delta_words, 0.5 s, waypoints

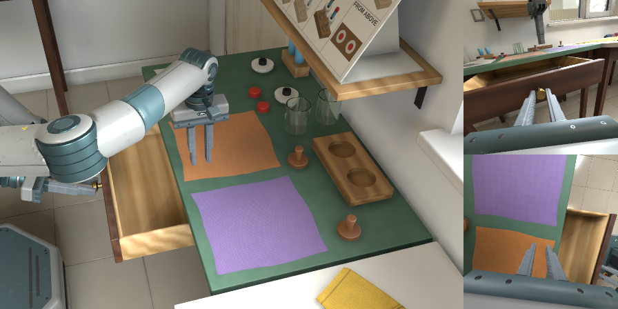R -65 862 972, 0 100 0, -96 0 -28, 26. L -356 990 998, 97 23 3, 3 0 -100, 27. Base. Camera 1720, 1 66 75, 100 -1 0

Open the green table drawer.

R right 0 tipaway 0 L left 19 near 4 tipaway 0 close 10 B500500500
